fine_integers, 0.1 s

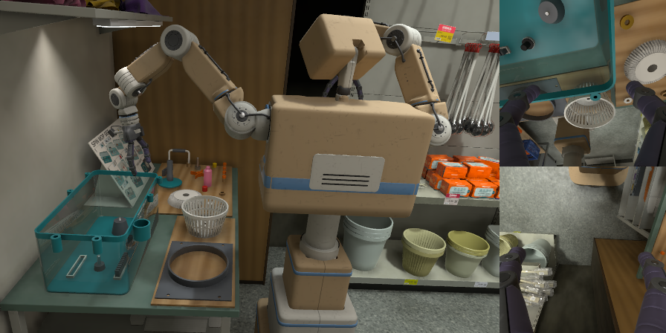R 390 -120 474, 0 0 -100, 0 100 0, 126, tips 0 -74 146, 0 74 147. L 191 607 237, -4 -21 -98, 98 -18 0, 100, tips 0 59 146, 0 -58 147. Base. Camera -973 327 711, 93 -7 -37, -5 -100 7
38980,-12000,47423,-5,-31397,30,12610,0,-7439,14612,0,7364,14674,19127,60704,23665,22950,19172,-2483,10021,0,5880,14617,0,-5801,14672,0,0,0

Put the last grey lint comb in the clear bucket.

38961,-11872,47424,0,-31389,32,12610,0,-7436,14613,0,7360,14675,19111,60793,23600,22946,19167,-2494,10002,0,5870,14620,0,-5790,14670,3752,-111,-4
